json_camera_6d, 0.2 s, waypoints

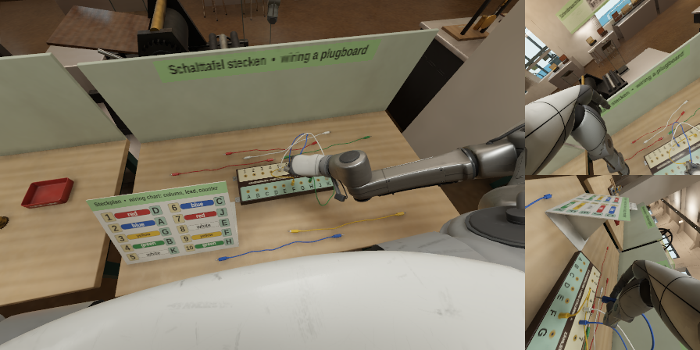R 123 -20 713, -1 -2 100, -99 -11 -1, 0, tips 18 40 122, 19 63 124, 7 48 68, -11 47 60. L 12 -308 343, 0 51 86, 18 84 -50, 73, tips 9 10 133, 16 -112 134, 6 -47 80, -11 -44 71. Base. Head -10 59. Camera 1610, 0 -51 -86
{"right": {"position": [0.123, -0.020, 0.713], "rotation": [-0.113, 0.993, 0.023, -0.994, -0.113, -0.014], "gripper": 0.000, "thumb": [0.018, 0.040, 0.122], "index": [0.019, 0.063, 0.124], "middle": [0.007, 0.048, 0.068], "ring": [-0.011, 0.047, 0.060]}, "left": {"position": [0.012, -0.308, 0.343], "rotation": [0.984, -0.155, 0.094, 0.181, 0.844, -0.505], "gripper": 0.073, "thumb": [0.009, 0.010, 0.133], "index": [0.016, -0.112, 0.134], "middle": [0.006, -0.047, 0.080], "ring": [-0.011, -0.044, 0.071]}, "base": [0.000, 0.000, 0.000], "head": [-0.181, 1.030]}

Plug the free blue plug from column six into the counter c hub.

{"right": {"position": [0.068, -0.023, 0.720], "rotation": [-0.057, 0.972, 0.227, -0.998, -0.056, -0.012], "gripper": 0.000, "thumb": [0.020, 0.054, 0.117], "index": [0.022, 0.048, 0.117], "middle": [0.007, 0.048, 0.068], "ring": [-0.011, 0.047, 0.061]}, "left": {"position": [0.012, -0.307, 0.343], "rotation": [0.984, -0.155, 0.092, 0.180, 0.845, -0.504], "gripper": 0.074, "thumb": [0.009, 0.010, 0.133], "index": [0.016, -0.113, 0.135], "middle": [0.007, -0.047, 0.082], "ring": [-0.010, -0.043, 0.072]}, "base": [0.000, 0.000, 0.001], "head": [-0.194, 1.026]}
